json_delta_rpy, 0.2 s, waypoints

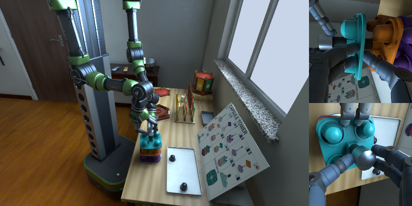R 479 -169 178, 34 26 -90, 71 57 43, 25, tips 0 -18 144, 12 24 146, -12 25 146. L 454 -118 117, 52 -84 -14, -7 12 -99, 3, tips 0 10 145, 12 -10 146, -12 -12 145. Base. Camera 809 -675 722, -44 73 -53, 85 53 3

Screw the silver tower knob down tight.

{"right": {"position": {"x": 1.7, "y": 1.5, "z": -0.6}, "rotation": {"roll": 0.2, "pitch": 0.2, "yaw": -35.5}, "grip": 0.08, "thumb": {"thumb_x": 0.0, "thumb_y": 13.8, "thumb_z": -5.2}, "index": {"index_x": 0.0, "index_y": -12.9, "index_z": -3.7}, "middle": {"middle_x": 0.0, "middle_y": -10.5, "middle_z": -2.8}}, "left": {"position": {"x": 0.0, "y": 0.2, "z": -0.8}, "rotation": {"roll": 0.2, "pitch": 0.1, "yaw": -0.1}, "grip": 0.00, "thumb": {"thumb_x": 0.0, "thumb_y": -13.2, "thumb_z": -6.1}, "index": {"index_x": 0.0, "index_y": 9.9, "index_z": -3.9}, "middle": {"middle_x": 0.0, "middle_y": 12.7, "middle_z": -5.4}}, "base": {"forward": 0.1, "left": 0.0, "turn_left": 0.0}}
